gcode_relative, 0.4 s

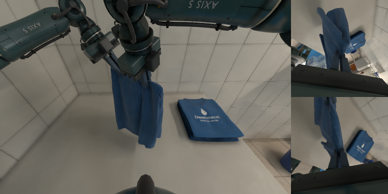R 415 -2 1188, 37 -15 -92, 72 -58 39, 7. L 505 98 1191, 2 -53 -85, 72 -59 38, 6. Base. Head 0 36. Camera 117 0 1347, 81 0 -59, 0 -100 0

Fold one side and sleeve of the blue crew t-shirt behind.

T1 G91 G1 X27.8 Y-32.2 Z9.9 A-3.7 B-3.9 C9.8 S7.5
T2 G91 G1 X8.0 Y-19.3 Z10.0 A-3.6 B-4.1 C9.9 S4.6
